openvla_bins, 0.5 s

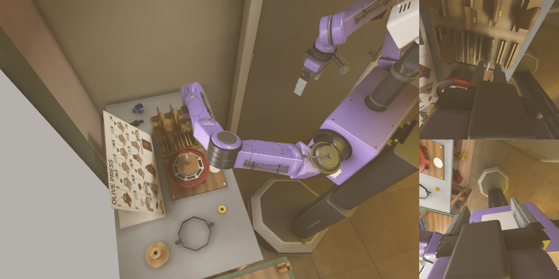R 338 -195 888, -2 52 86, 70 -60 38, 94. L -70 -67 1161, -2 52 86, 95 -27 19, 25. Base. Camera 1085, 2 -52 -86

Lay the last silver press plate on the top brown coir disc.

128 128 128 128 128 128 255 128 140 148 128 128 128 67 128 128 128
